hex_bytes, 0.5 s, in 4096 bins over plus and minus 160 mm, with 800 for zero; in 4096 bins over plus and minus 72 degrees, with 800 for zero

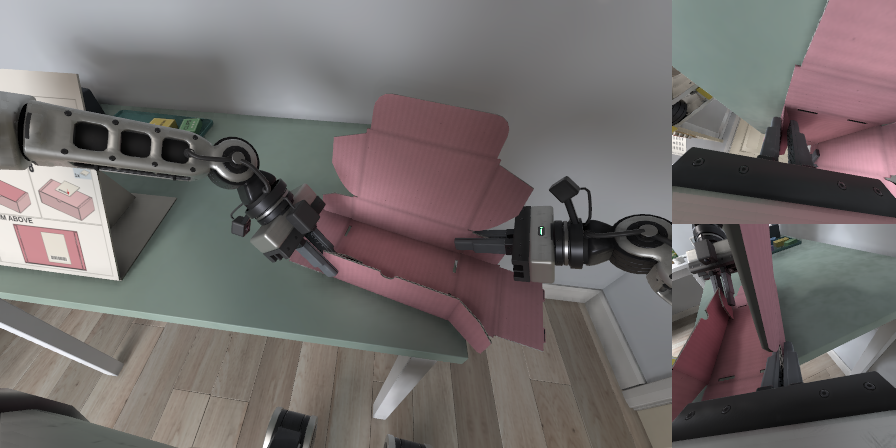R 211 397 297, -81 45 37, 41 0 91, 2. L -7 403 256, 64 71 -30, 43 0 90, 11. Base. Head 12 50. Camera 433, 0 77 64, 100 0 0

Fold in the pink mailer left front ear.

800800800800800800FFD92B8965DA80688D7F4BC0800800800800800
